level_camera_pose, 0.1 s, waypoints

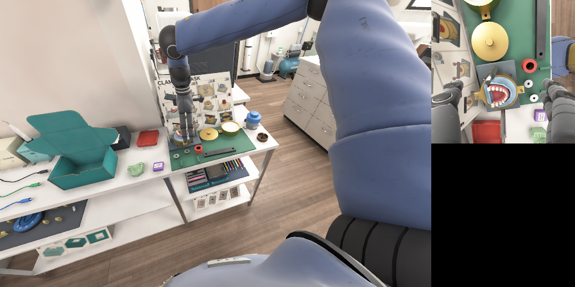R -133 447 568, 0 100 -1, 10 -1 -99, 152, tips 0 -93 176, 15 90 178, -15 90 178. Camera 559, 0 71 71, 100 0 0
R467612392500600499510499401152t500500500i500500500m500500500

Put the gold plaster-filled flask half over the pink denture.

R468610393500600499510499401136t500513500i500487500m500487500
